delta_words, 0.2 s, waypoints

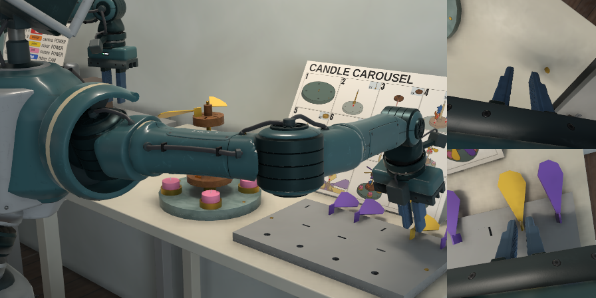R 335 465 1061, 25 93 27, 73 0 -69, 14. L -261 321 1488, 0 100 0, -89 0 46, 25. Base. Camera 496, 0 29 96, 100 1 0

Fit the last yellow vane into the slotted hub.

R down 5 away 1 tipaway 0 L right 0 B500500500
